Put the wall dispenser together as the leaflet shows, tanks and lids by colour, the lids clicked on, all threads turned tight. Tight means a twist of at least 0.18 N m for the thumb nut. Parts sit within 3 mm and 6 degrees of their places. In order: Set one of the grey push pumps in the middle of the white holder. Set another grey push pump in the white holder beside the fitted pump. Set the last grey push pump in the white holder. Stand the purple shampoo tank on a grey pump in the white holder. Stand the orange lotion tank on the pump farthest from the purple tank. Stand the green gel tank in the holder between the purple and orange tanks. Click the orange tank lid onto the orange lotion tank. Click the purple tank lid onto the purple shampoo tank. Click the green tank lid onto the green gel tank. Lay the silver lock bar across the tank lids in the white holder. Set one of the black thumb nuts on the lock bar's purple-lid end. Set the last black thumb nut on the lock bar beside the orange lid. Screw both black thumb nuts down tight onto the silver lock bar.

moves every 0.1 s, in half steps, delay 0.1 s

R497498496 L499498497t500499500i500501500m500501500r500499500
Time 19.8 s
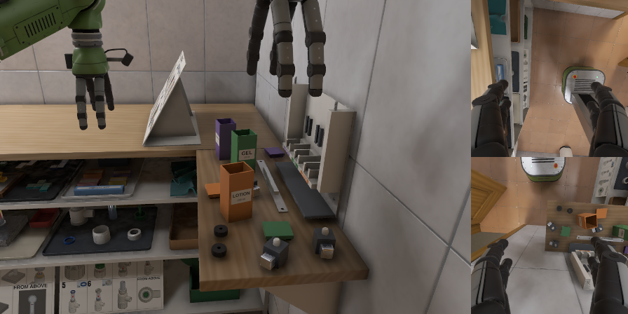C524 R514515359500600500479500598126t518426647i518574647m482574647r482426647e453468314 L420551432500600500522500402126t518574647i518426647m482426647r482574647e376511372

R493504481t500506500i500494500m500494500r500506500 L505498494500512500500t500494500i500506500m500506500r500494500
R489512457501500498500t500512500i500489500m500489500r500511500 L516496490500530500500t500488500i500512500m500512500r500488500
R482524425502500496500t500511500i500489500m500489500r500511500 L530496483501550503500t500489500i500512500m500512500r500488500
R477532399502500496500t500509499i500489499m500489499r500510499 L541496475501568503500t500491500i500511500m500511500r500489500
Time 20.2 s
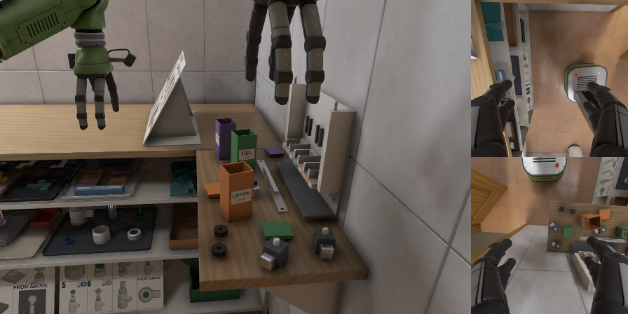C524 R512517352502600501479500598111t518437647i518564647m482564647r482436647e449474308 L423551431499600500501500400110t518563647i518437647m482437647r482563647e377511373

R473538383499500497500t500506500i500489500m500489500r500511500 L547496471501580503500t500494500i500511500m500511500r500489500
R472540381499500497500t500505500i500489500m500489500r500511500 L549494472501584503500t500495500i500511500m500511500r500489500
R472542381499500497500t500505500i500488500m500488500r500512500 L550494473501584503500t500495500i500511500m500511500r500489500
R472542381t500507500i500489500m500489500r500511500 L550496473502586501500t500493500i500511500m500511500r500489500
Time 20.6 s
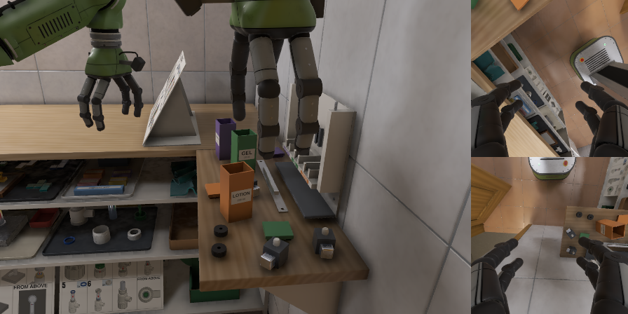C524 R507525330505600502479499598094t518443647i518553647m482553647r482447647e441485296 L433551426497600502451500413093t518557647i518448647m482448647r482552647e380512374

R472542381498500499500t500508500i500489500m500489500r500511500 L549496472502586501500t500492500i500511500m500511500r500489500
R472542381499500497500t500508500i500488500m500488500r500512500 L547494471502584501500t500491500i500512500m500512500r500488500
R472542381499500497500t500509500i500488500m500488500r500512500e447532444 L547492471502584501500t500491500i500512500m500512500r500488500
R474540382499500497500t500509500i500495500m500495500r500505500 L545492470502586501500t500491500i500505500m500505500r500495500
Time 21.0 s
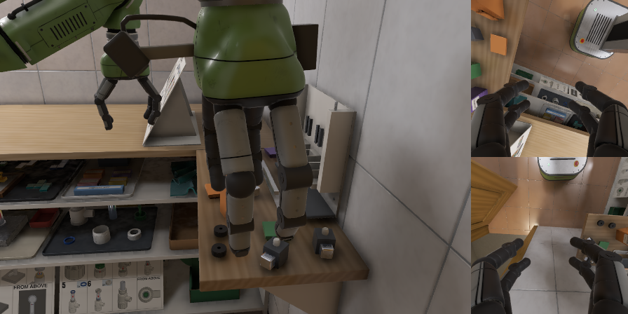C524 R502534306507600502479499598071t518452647i518539647m482539647r482461647e429495282 L443550420498600505409500459070t518547647i518461647m482461647r482539647e385514375

R473540383499502497500t500509500i500495500m500495500r500505500 L543492469503586499500t500492500i500505500m500505500r500495500
R472540385499502497500t500510500i500497500m500497500r500504500 L541492469501586498500t500490500i500503500m500503500r500497500
R475536402499500497500t500502500i500494499m500494499r500506499 L539492468503586499500t500498499i500506499m500506499r500494499
R482526425t500510498i500481496m500481496r500519496 L539490468503586499500t500489498i500519496m500519496r500481496
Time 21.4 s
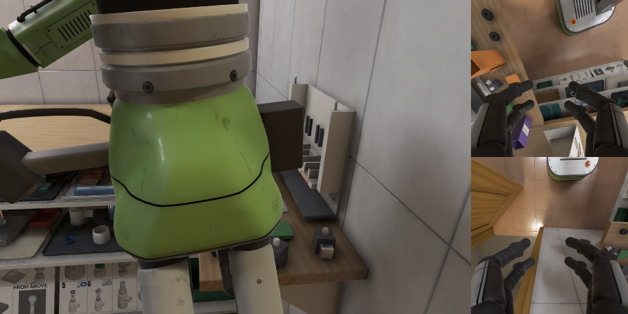C524 R496542282509600503479499598053t518464647i518533647m482533647r482467647e418501272 L453548414501600507402500522053t518536647i518467647m482467647r482533647e389516376

R490514456498500499500t500504500i500499500m500499500r500501500 L537490469503586499500t500496500i500501500m500501500r500499500
R495506482t500509499i500493499m500493499r500507499 L535490468501586498500t500492499i500507499m500507499r500493499
Rt500500501i500509502m500509502r500491502 L533490467501586498500t500501501i500491502m500491502r500509502
L532488469502584496500
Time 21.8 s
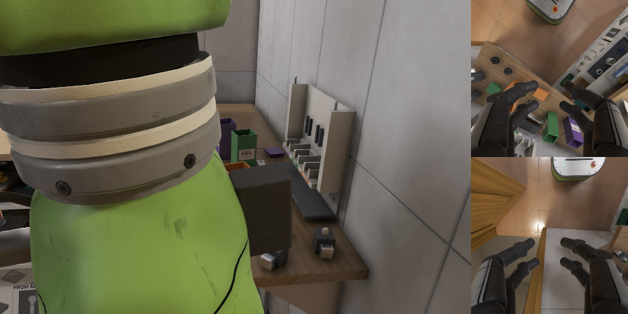C524 R494545274510599503479500598038t518471646i518525646m482525646r482475646e414504270 L461546407506600506434500575038t518529646i518475646m482475646r482525646e393518375

L528490473502572496500r500507501
L521490479499554497500i500497500m500497500
Rt500499500 L510494487498532499500
L503496495
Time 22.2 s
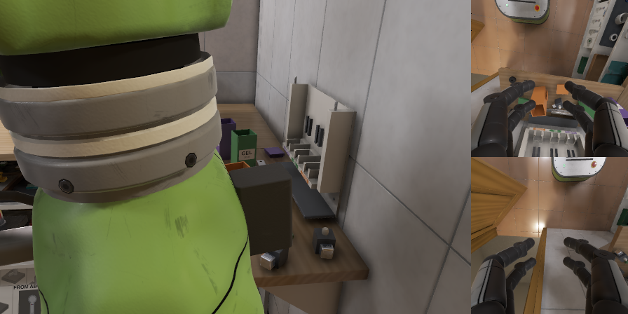C524 R494545274510599502479500598046t518469647i518531647m482531647r482469647e414504270 L467545401510599502478500598046t518531647i518469647m482469647r482531647e397517375

L498498499501502498500
hold
L498500499500500500500
hold
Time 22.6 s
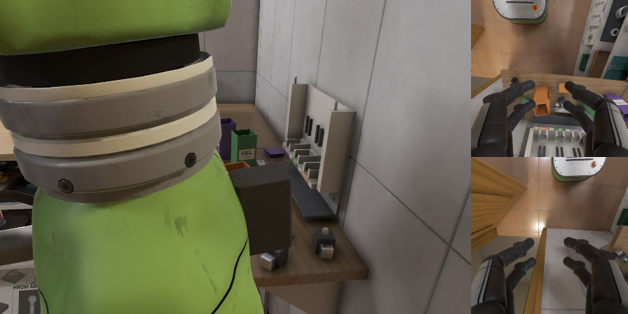C524 R494545274510599502479500598047t518468647i518531647m482531647r482469647e414504270 L467545401511599502479500598047t518531647i518469647m482469647r482531647e397518375

hold
hold
L496498500
R496498498 L496496500
hold
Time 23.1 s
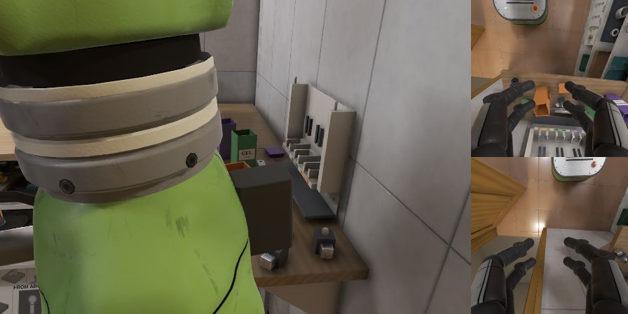C524 R494545274510599502479500598047t518468647i518531647m482531647r482469647e414504270 L467545401510599502479500598047t518531647i518469647m482469647r482531647e397518375

hold
hold
B500501500
B503505499
B507513498
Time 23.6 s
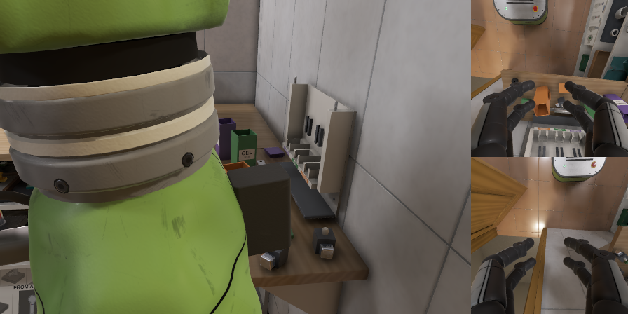C524 R494545274510599502479500598047t518468647i518531647m482531647r482469647e414504270 L467544401510599502479500598047t518531647i518469647m482469647r482531647e397517375

B512522497
B516531496
B521539495
B524546493
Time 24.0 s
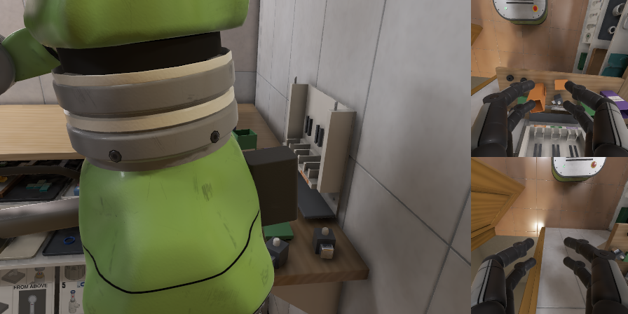C524 R497545283510599502480500598047t518468647i518531647m482531647r482469647e417504283 L471544411510599503480500598047t518531647i518469647m482469647r482531647e402518389

L498502504 B527552492
B530556492
B532559492
B532561492
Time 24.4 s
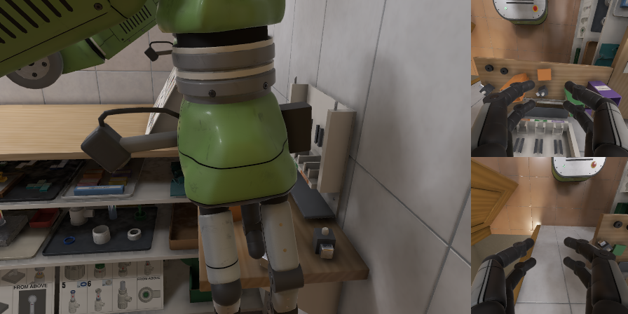C524 R503545305510599502482500598047t518468647i518531647m482531647r482469647e424504307 L480544433510599502482500598047t518531647i518469647m482469647r482531647e411518413

B532562491
B533561491
B532559492
B529556492
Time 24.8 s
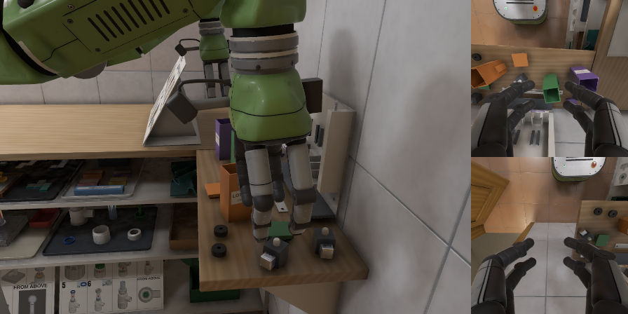C524 R511545330510599501485500599047t518468647i518531647m482531647r482469647e432504334 L492545459510599502485500599047t518531647i518469647m482469647r482531647e421518440

B526551493
B524544494
B520537495
B516530495
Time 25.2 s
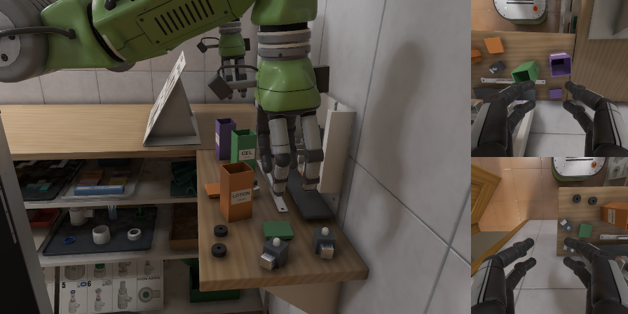C524 R518545351510599501487500599047t518468647i518531647m482531647r482469647e438504354 L501545479510599501487500599047t518531647i518469647m482469647r482531647e429518460

B511522496
B507512498
hold
hold
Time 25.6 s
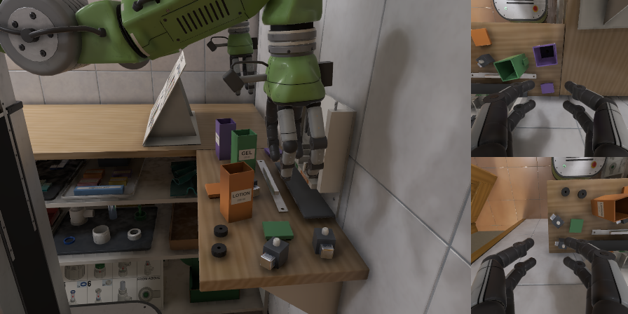C524 R521545358510599501488500599047t518468647i518531647m482531647r482469647e440504360 L505545487510599501488500599047t518531647i518469647m482469647r482531647e432517466

hold
hold
hold
hold
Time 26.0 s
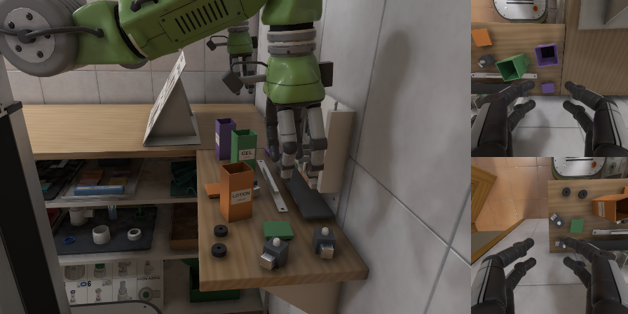C524 R521545356510599502488500599047t518468647i518531647m482531647r482469647e440504360 L505544485510599502488500599047t518531647i518469647m482469647r482531647e432518466

E495502
E478510
E458520
E448524
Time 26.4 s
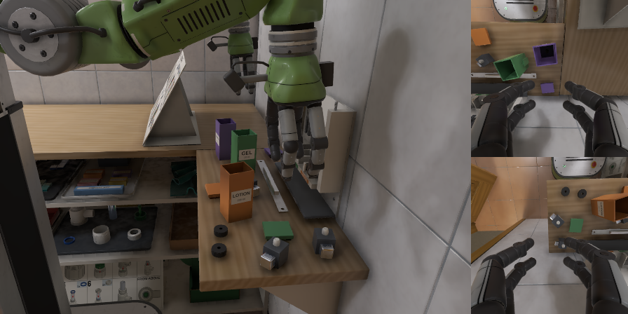C524 R521545357510599501488500599047t518468647i518531647m482531647r482469647e440504360 L505545486510599501488500599047t518531647i518469647m482469647r482531647e432518466

E457520
hold
hold
hold
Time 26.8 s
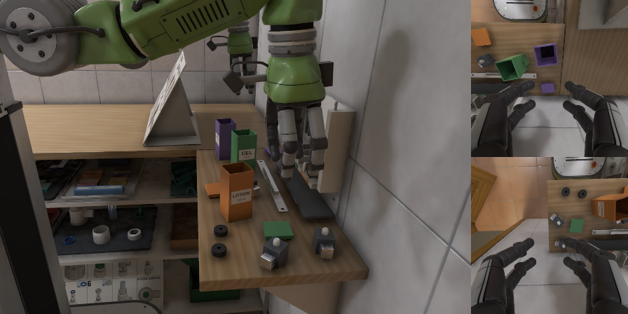C524 R521545357510599501488500599047t518468647i518531647m482531647r482469647e440504360 L505545486510599501488500599047t518531647i518469647m482469647r482531647e432518466

hold
hold
hold
R494518501500488500500
R491538505500472500500
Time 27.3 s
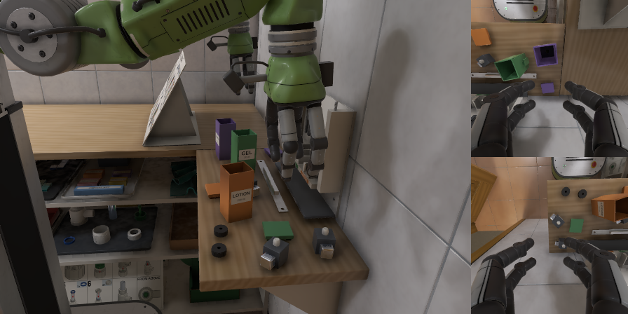C524 R521545357510599501488500599047t518468647i518531647m482531647r482469647e440504360 L505545486510599501488500599047t518531647i518469647m482469647r482531647e432518466

R487560506500458500500
R485576508500446500500
R485586508500442500500
R485586510498440500500
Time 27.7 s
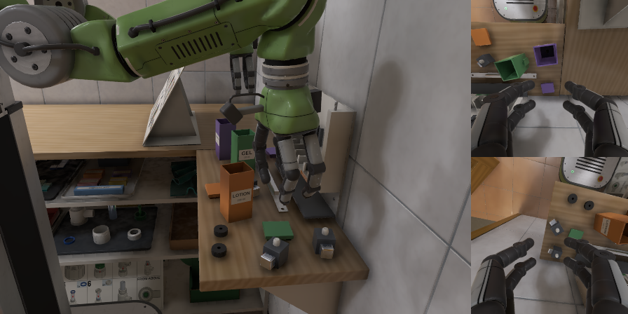C524 R519557358509600504460500592047t518468647i518531647m482531647r482469647e437508360 L505545486510599501488500599047t518531647i518469647m482469647r482531647e432518466

R485580510498444500500
R487572508500452500500
R489556505500466500500
R492540501500480498500
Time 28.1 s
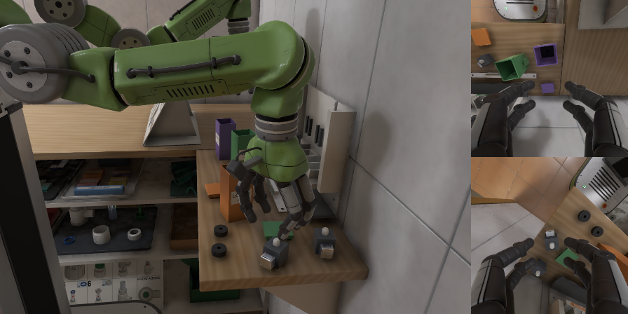C524 R516574360506600507427500568047t518468647i518531647m482531647r482469647e435513360 L505545486510599501488500599047t518531647i518469647m482469647r482531647e432518466

R496520501
hold
hold
hold
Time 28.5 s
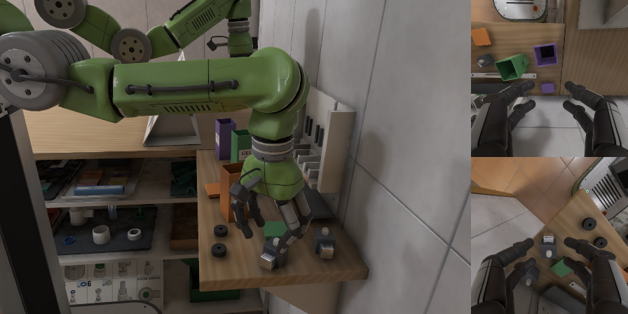C524 R515580361505600507421500561047t518468647i518531647m482531647r482469647e435515360 L505545486510599501488500599047t518531647i518469647m482469647r482531647e432518466

hold
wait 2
R500522498500498500500
R502544498500496500500
R500546498
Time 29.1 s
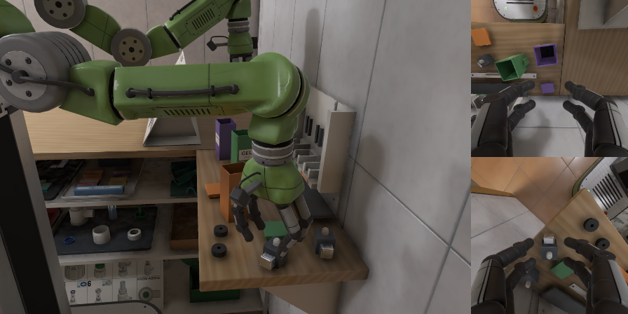C524 R515583361505600507421500561047t518468647i518531647m482531647r482469647e435515360 L505545486510599501488500599047t518531647i518469647m482469647r482531647e432518466

R498536500
R498520500
R498506500
hold
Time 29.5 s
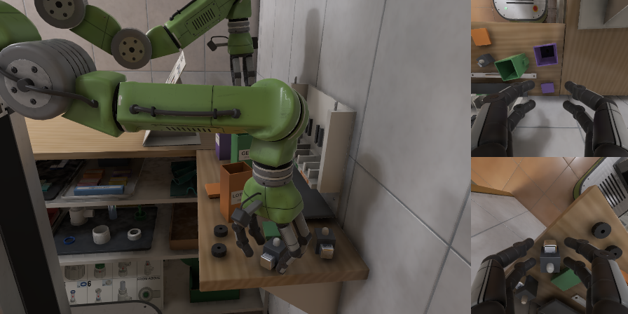C524 R516590361505600507420500560047t518468647i518531647m482531647r482469647e436518360 L505545486510599501488500599047t518531647i518469647m482469647r482531647e432518466

hold
Rt500499500i500502500m500492500r500508500
Rm500491500r500509500
Rm500486497r500514497
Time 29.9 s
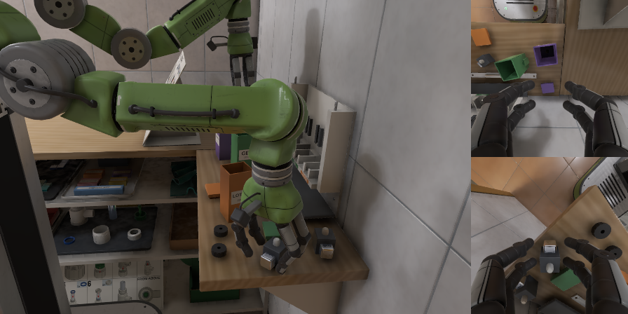C524 R516590361505600507420500560048t518468647i518532647m482528647r482472647e436518360 L505545486510599501488500599047t518531647i518469647m482469647r482531647e432518466

Rm500487496r500513496
Rm500487496r500513496
Rm500487496r500513496
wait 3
R499482504
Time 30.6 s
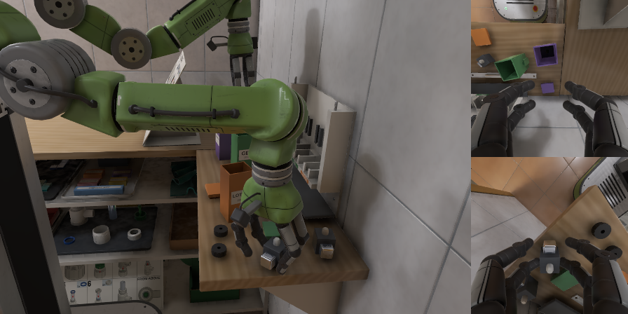C524 R516590361505600507420500560049t518468647i518533647m482523646r482477646e436518360 L505545486510599501488500599047t518531647i518469647m482469647r482531647e432518466

R504464513500504500500
R515450540500514500500
R527446568500522500500e528480516
R535444589500528500500
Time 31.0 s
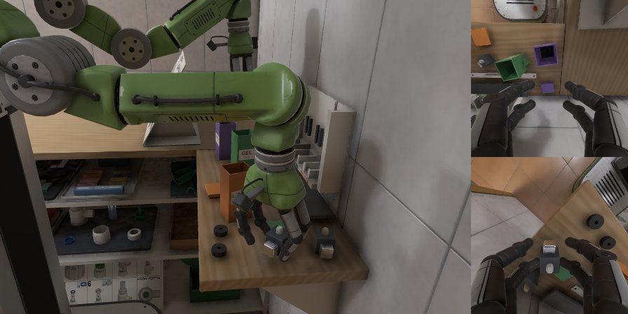C524 R517584364506600507423500564049t518468647i518533647m482523646r482477646e437516361 L505545486510599501488500599047t518531647i518469647m482469647r482531647e432518466

R535444601500532500500
R524446606500536502500
R516444607502536500500
R508444610502536500500
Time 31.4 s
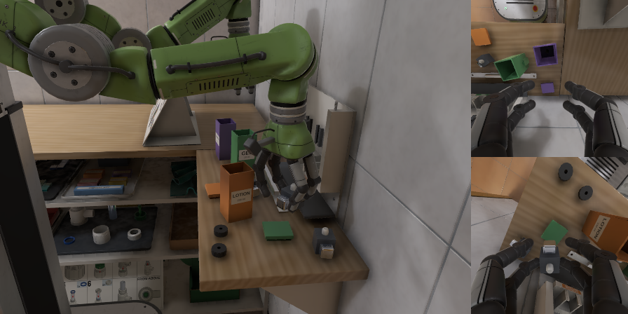C524 R524572385507600504440501580049t518468647i518533647m482523646r482477646e444512366 L505545486510599501488500599047t518531647i518469647m482469647r482531647e432517466

R504448609502536500500
R510458610500538500500
R522470612500538500500
R535484603502534498500
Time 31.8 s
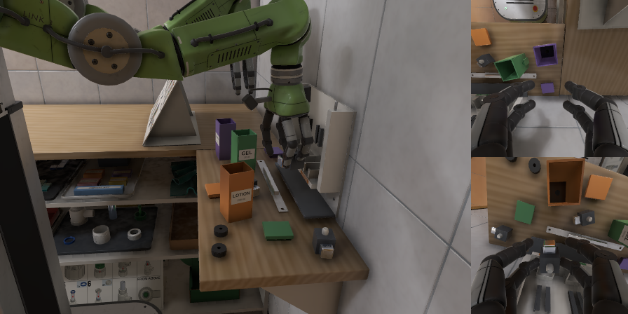C524 R527561411508600502467501594049t518468647i518533647m482523646r482477646e455507379 L505544486510599501488500599047t518531647i518469647m482469647r482531647e432517466

R543496590502530498500
R536504563502522498500
R523506537502514498500
R508504513
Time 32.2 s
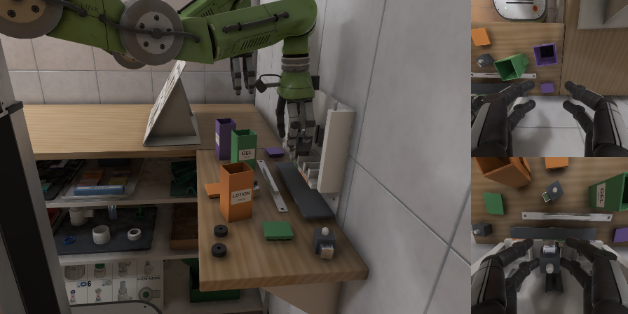C524 R536561429508600500486501599049t518468647i518533647m482523646r482477646e465503389 L505545486510599501488500599047t518531647i518469647m482469647r482531647e432517466

R500500500
hold
hold
hold
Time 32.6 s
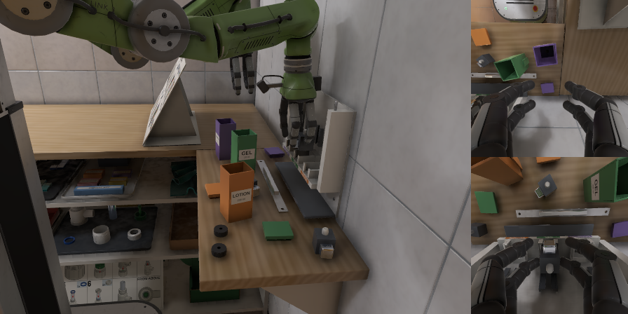C524 R536561430509600500488501599049t518468647i518533647m482523646r482477646e465503389 L505545486510599501488500599047t518531647i518469647m482469647r482531647e432517466

hold
R501500496
hold
hold
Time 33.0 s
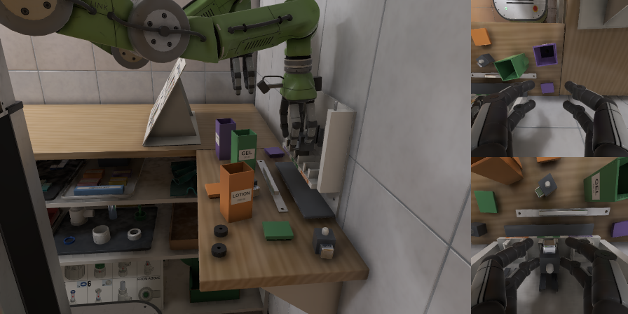C524 R537561430509600501488501599049t518468647i518533647m482523646r482477646e465503389 L505545486510599501488500599047t518531647i518469647m482469647r482531647e432517466

hold
hold
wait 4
R496498497
hold
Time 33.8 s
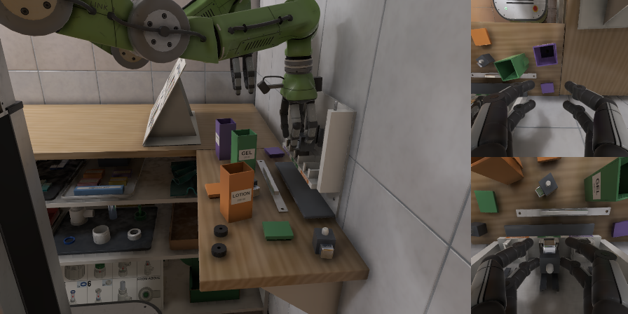C524 R536561430509600501488500599049t518468647i518533647m482523646r482477646e465503389 L505545486510599501488500599047t518531647i518469647m482469647r482531647e432517466

hold
hold
R500502498502498502500
R501506496
R501512496500498502500
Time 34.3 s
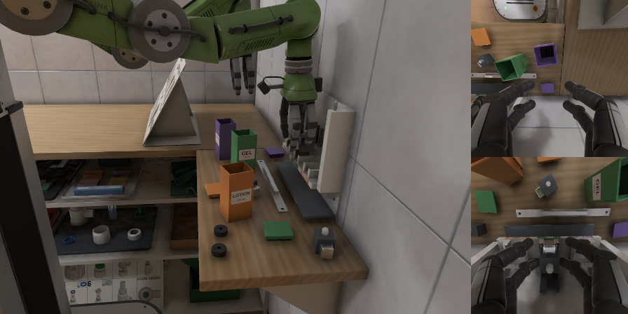C524 R537562429508600501487500599049t518468647i518533647m482523646r482477646e465503389 L505545486510599501488500599047t518531647i518469647m482469647r482531647e432517466

R498516498
R498518498
R498518498
R496518497
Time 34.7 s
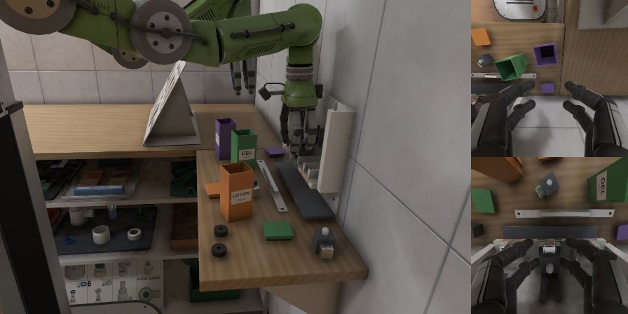C524 R537566429507600501486500599049t518468647i518533647m482523646r482477646e466504389 L505545486510599501488500599047t518531647i518469647m482469647r482531647e432517466

R496514499
R498508498
R498502498
hold
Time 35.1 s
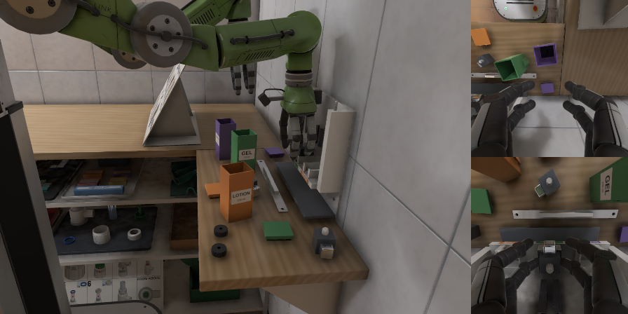C524 R537569429507600501486500599049t518468647i518533647m482523646r482477646e466505389 L505545486510599501488500599047t518531647i518469647m482469647r482531647e432517466

hold
Rt500501500i500498500m500509500r500491500
hold
hold
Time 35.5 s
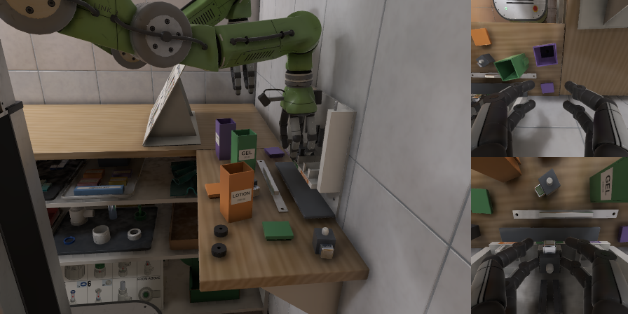C524 R537569429507600501486500599048t518468647i518532647m482525646r482475646e466505389 L505545486510599501488500599047t518531647i518469647m482469647r482531647e432517466

Rt500501500m500507500r500493500
Rm500502500r500498500
hold
Rm500499501r500501501
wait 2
R497482496m500499500r500501500
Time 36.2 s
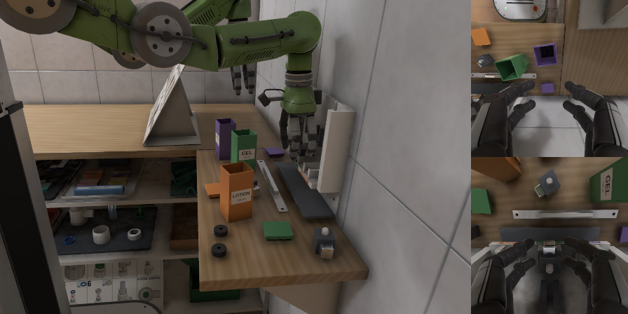C524 R537569429507600501486500599046t518469647i518531647m482532647r482468647e466505389 L505545486510599501488500599047t518531647i518469647m482469647r482531647e432517466

R493466491500496500500
R480464467500484500500
R465472441500472500500
R458486418500460502500
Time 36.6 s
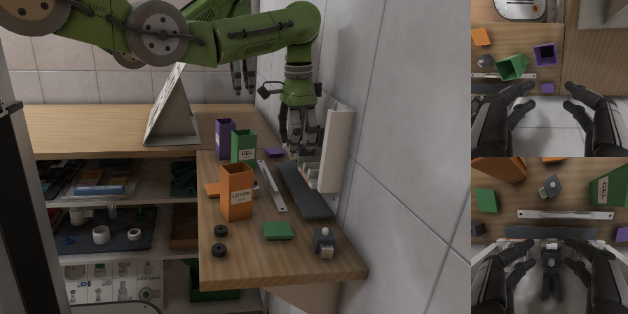C524 R535563427507600501481500598046t518469647i518531647m482531647r482469647e463505387 L505545486510599501488500599047t518531647i518469647m482469647r482531647e432517466

R460500404499452504500
R471512397497446506500
R485520397495444507500
R501526401493442509500
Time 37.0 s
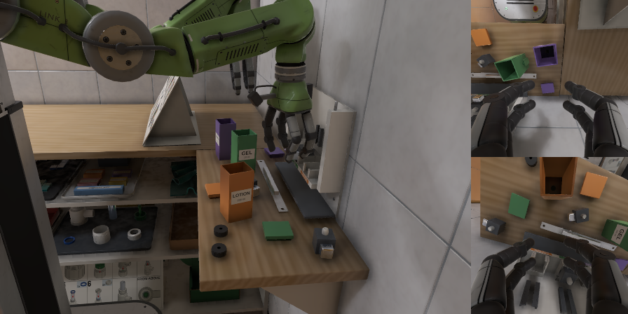C524 R527563408505600504450499587046t518469647i518531647m482531647r482469647e454509376 L505544486510599501488500599047t518531647i518469647m482469647r482531647e432517466

R515528403491442507500
R524528406491442505500
R530528407492442503500
R536528410494442501500
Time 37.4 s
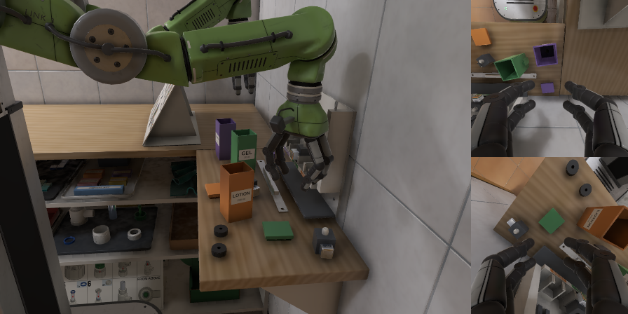C524 R530568387499600500419499558046t518469647i518531647m482531647r482469647e455508370 L505545486510599501488500599047t518531647i518469647m482469647r482531647e432517466

R538528412494444501500
R539528420496448499500
R535528430498456498500
R525526451498468498500
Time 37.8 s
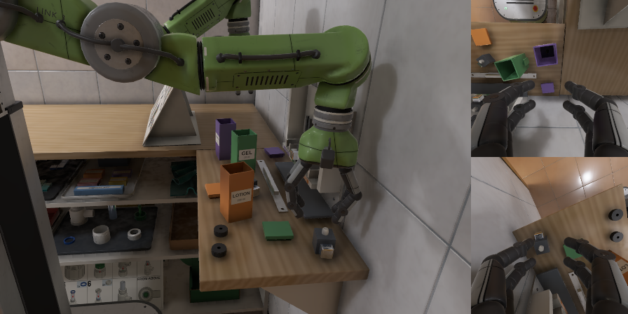C524 R538575369498600496402499521046t518469647i518531647m482531647r482469647e462506365 L505545486510599501488500599047t518531647i518469647m482469647r482531647e432517466

R514520472498482498500
R504512488498492498500
hold
hold
